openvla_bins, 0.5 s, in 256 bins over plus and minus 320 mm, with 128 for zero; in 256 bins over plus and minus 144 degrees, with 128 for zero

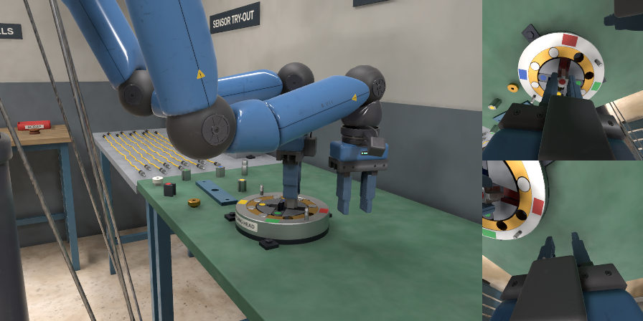R 216 86 757, 0 97 23, 98 -5 21, 36. L 106 63 832, 0 97 23, -31 22 -93, 21. Base. Camera 1188, 0 -97 -23

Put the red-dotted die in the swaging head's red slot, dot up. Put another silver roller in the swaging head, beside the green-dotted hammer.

128 128 128 128 128 128 97 128 136 130 128 128 128 0 128 128 128
